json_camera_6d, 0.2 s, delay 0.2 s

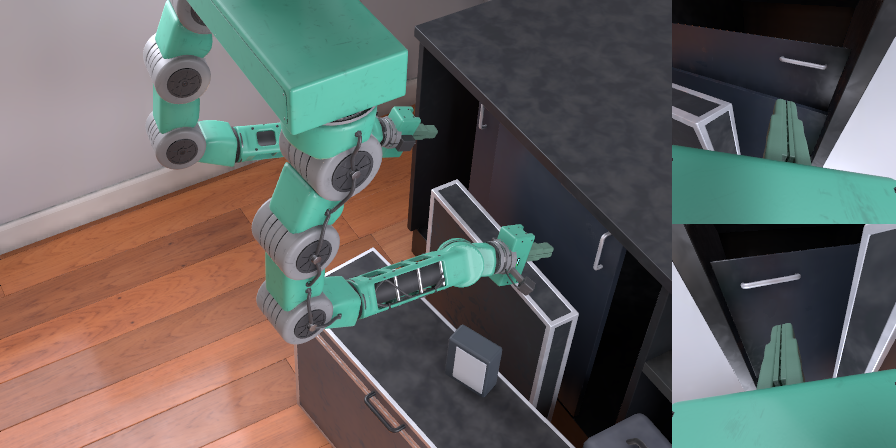R 431 50 2119, 83 -9 55, -23 85 48, 0. L 224 -207 2364, 82 -6 57, 39 -67 -63, 0. Base. Camera 2257, 0 -69 -72
{"right": {"position": [0.431, 0.050, 2.119], "rotation": [0.514, 0.519, -0.683, -0.226, 0.850, 0.475], "gripper": 0.000}, "left": {"position": [0.224, -0.207, 2.364], "rotation": [-0.426, -0.737, 0.524, 0.390, -0.672, -0.629], "gripper": 0.000}, "base": [0.000, 0.000, 0.000]}

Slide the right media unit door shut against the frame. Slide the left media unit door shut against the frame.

{"right": {"position": [0.512, 0.043, 2.151], "rotation": [0.513, 0.520, -0.683, -0.214, 0.848, 0.485], "gripper": 0.000}, "left": {"position": [0.305, -0.219, 2.416], "rotation": [-0.426, -0.737, 0.524, 0.391, -0.672, -0.629], "gripper": 0.000}, "base": [0.000, 0.000, 0.000]}
